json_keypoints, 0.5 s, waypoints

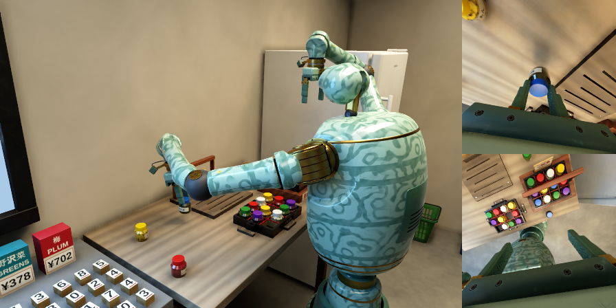R 332 -169 452, 0 0 -100, 0 -100 0, 110. L 550 321 100, -22 -12 -97, 47 -88 0, 34. Base. Camera -373 994 642, 67 -67 -31, -70 -71 1
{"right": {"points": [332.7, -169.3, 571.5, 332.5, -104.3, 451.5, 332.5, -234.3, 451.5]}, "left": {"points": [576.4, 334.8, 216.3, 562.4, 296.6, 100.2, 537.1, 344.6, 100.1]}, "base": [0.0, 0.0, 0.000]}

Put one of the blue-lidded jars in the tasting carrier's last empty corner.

{"right": {"points": [332.4, -169.3, 571.4, 332.3, -104.3, 451.4, 332.3, -234.3, 451.4]}, "left": {"points": [500.0, 283.5, 262.2, 483.6, 248.4, 146.3, 462.0, 289.4, 146.2]}, "base": [0.2, 0.0, 0.000]}
